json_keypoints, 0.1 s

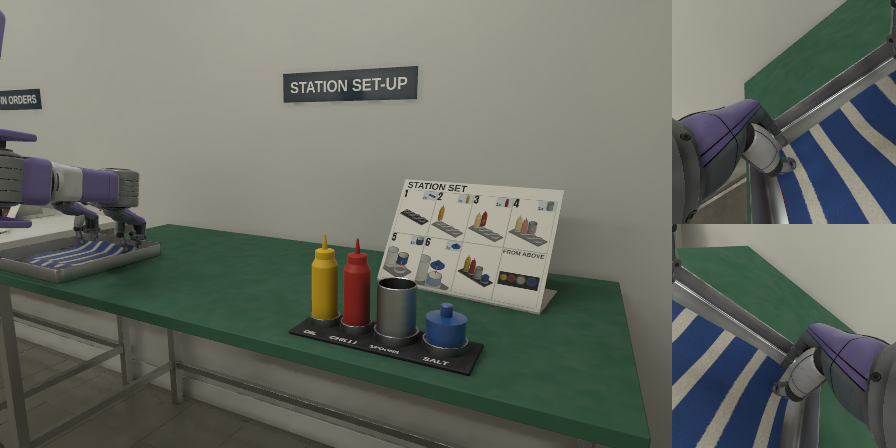R 614 144 32, 0 0 -100, 100 1 0, 12, tips 15 28 124, 15 67 126, 6 44 73, -10 41 65. L 612 357 32, 0 0 -100, -100 -1 0, 13, tips 15 -27 125, 15 -67 126, 7 -44 73, -10 -40 65. Base. Camera -380 -1124 402, 87 46 -19, 47 -88 0
{"right": {"points": [614.2, 143.7, 152.3, 597.7, 143.4, 32.4, 630.0, 143.6, 32.3], "thumb": [14.7, 27.8, 124.2], "index": [15.1, 66.6, 125.8], "middle": [5.9, 43.5, 72.8], "ring": [-9.7, 40.5, 65.1]}, "left": {"points": [612.0, 356.9, 152.2, 595.7, 357.2, 32.2, 628.5, 357.4, 32.2], "thumb": [14.7, -27.2, 124.7], "index": [14.8, -66.5, 125.5], "middle": [6.7, -43.5, 73.2], "ring": [-9.7, -40.2, 65.1]}, "base": [0.0, 0.0, 0.000]}

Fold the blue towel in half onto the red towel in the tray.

{"right": {"points": [614.2, 143.7, 154.4, 597.4, 143.4, 34.4, 630.3, 143.7, 34.3], "thumb": [14.8, 27.2, 124.3], "index": [14.9, 66.7, 125.8], "middle": [6.0, 43.0, 74.1], "ring": [-9.7, 40.5, 65.7]}, "left": {"points": [612.0, 356.9, 154.7, 595.7, 357.2, 34.7, 628.6, 357.4, 34.8], "thumb": [14.8, -26.7, 124.8], "index": [14.7, -66.6, 125.5], "middle": [6.6, -43.9, 73.5], "ring": [-9.7, -40.1, 65.6]}, "base": [0.0, -0.2, 0.000]}
